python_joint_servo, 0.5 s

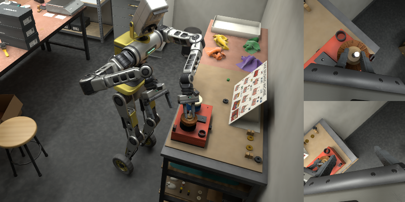R joints 145 80 -119 115 -97 86 47, 441 -399 353, 55 -15 -82, -26 -97 0, 110. L joints 103 -8 -110 74 -98 46 47, 504 -185 183, 42 -39 -82, -69 -73 0, 33. Torso joints 468. Base. Camera 876 -1186 1232, -39 63 -67, 83 56 3
right.servo_j([2.529, 1.397, -2.069, 2.010, -1.696, 1.502, 0.824])
right.gripper.move(0.110)
left.servo_j([1.792, -0.133, -1.913, 1.299, -1.703, 0.811, 0.826])
left.gripper.move(0.033)
torso.move(0.468)
base.move(0.000, 0.000, 0.000)

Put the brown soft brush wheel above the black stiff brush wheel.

left.servo_j([1.794, -0.132, -1.912, 1.303, -1.704, 0.813, 0.829])
left.gripper.move(0.043)
